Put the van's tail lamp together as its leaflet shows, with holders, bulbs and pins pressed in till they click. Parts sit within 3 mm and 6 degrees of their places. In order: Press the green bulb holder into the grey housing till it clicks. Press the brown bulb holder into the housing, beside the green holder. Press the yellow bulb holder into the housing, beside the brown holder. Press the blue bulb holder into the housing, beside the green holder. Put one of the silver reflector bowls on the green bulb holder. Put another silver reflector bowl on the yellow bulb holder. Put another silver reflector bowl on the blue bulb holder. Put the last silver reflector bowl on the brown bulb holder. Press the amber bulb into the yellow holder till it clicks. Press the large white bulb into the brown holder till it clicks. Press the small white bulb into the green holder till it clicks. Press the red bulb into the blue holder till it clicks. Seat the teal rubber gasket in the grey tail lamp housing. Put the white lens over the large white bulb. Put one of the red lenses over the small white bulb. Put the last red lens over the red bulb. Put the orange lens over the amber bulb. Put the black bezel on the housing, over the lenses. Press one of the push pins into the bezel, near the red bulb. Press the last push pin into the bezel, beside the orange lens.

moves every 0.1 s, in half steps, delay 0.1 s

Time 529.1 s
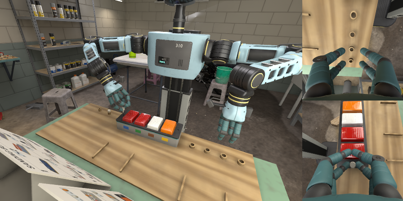C528 R473587399557579477463500407000t518491628i519505627m481514631r481486630e413529481 L574586353500600500538500593034t519525631i519475631m481475631r481525631e641520389

R501522502
R499522503
R501516502
R501508502
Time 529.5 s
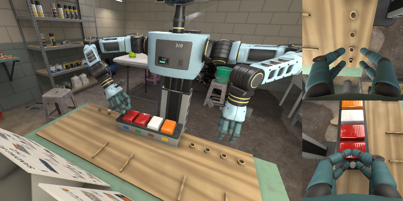C528 R473591399557579477463500407000t518491628i519505627m481514631r481486630e413530480 L574586353500600500538500593034t519525631i519475631m481475631r481525631e641520389

hold
hold
hold
hold
R501502502
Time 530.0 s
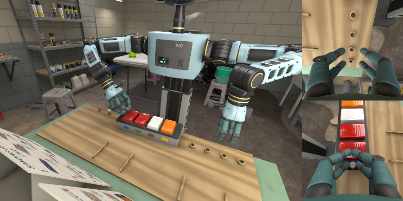C528 R474591399557579477463500407000t518491628i519505627m481514631r481486630e413530480 L574586353500600500538500593034t519525631i519475631m481475631r481525631e641520389

R501504502
R501506502
R501506502
R501506502
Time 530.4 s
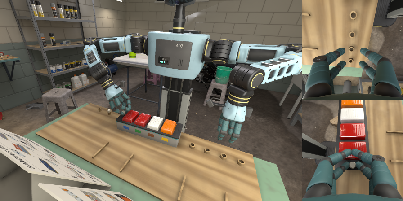C528 R474592399557579477463500407000t518491628i519505627m481514631r481486630e413531480 L574585353500600500538500593034t519525631i519475631m481475631r481525631e641520389

R501506502
R501506502i500499500
Rt500498500i500503501m500493497r500507497
Rt500493502i500509503m500500499r500500499
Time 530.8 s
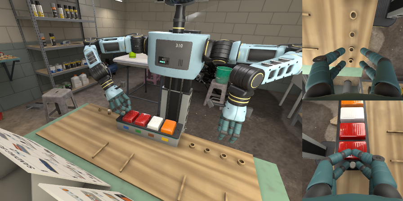C528 R474593399557579477463500407000t518491628i519505627m481514631r481486630e413531480 L574586353500600500538500593034t519525631i519475631m481475631r481525631e641520389

Rt500490503i500514504m500505501r500495501
Ri500512503m500506501r500494501
Rt500495501m500506501r500494501
Rm500503500r500497500
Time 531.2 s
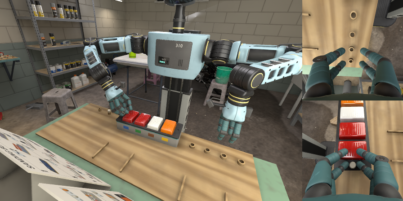C528 R474593399557579477463500407020t518481631i519518631m481518631r481481631e413531480 L574586353500600500538500593034t519525631i519475631m481475631r481525631e641520389

Rm500501500r500499500
hold
hold
R501500502
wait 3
R501486502
R501474502
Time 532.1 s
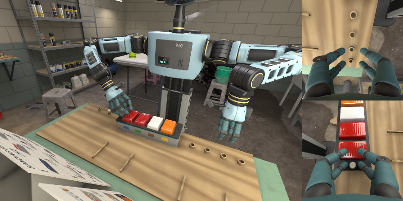C528 R474593399557579477463500407024t518480631i519519631m481520631r481479631e413531480 L574586353500600500538500593034t519525631i519475631m481475631r481525631e641520389

R501468502
R499472503t500505500i500496500m500495500r500505500
R499480503
R497486504t500505500i500496500m500495500r500505500
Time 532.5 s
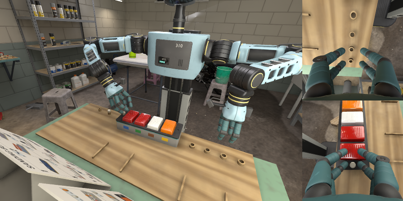C528 R474588399557579477463500407020t518482631i519518631m481518631r481482631e413530480 L574586353500600500538500593034t519525631i519475631m481475631r481525631e641520389

Rt500505500i500496500m500495500r500505500
R499494503t500505500i500496500m500495500r500505500
Rt500505500i500496500m500495500r500505500
Rt500505500i500496500m500495500r500505500
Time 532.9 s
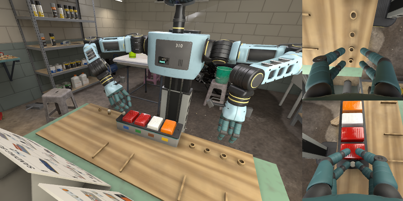C528 R473587399557579477463500407010t518488631i519514631m481513631r481487631e413529481 L574586353500600500538500593034t519525631i519475631m481475631r481525631e641520389

Rt500505500i500496500m500495500r500505500
R501500502t500505500i500496500m500495500r500505500
R501502502i500496500m500495500r500505500
R501504502i500496500
